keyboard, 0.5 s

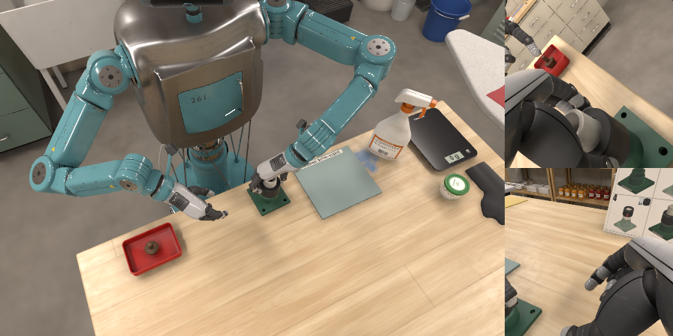R -81 826 400, 55 75 37, 56 -1 -83, 32, tips 15 14 124, 15 79 126, 7 44 74. L 58 882 489, 1 100 0, 96 -1 29, 51, tips 16 -14 124, 22 -80 125, 4 -80 125. Base. Camera 963, 1 85 52, 100 -1 0

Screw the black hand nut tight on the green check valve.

R> x1 L> d1 f1 w2 e58 x15
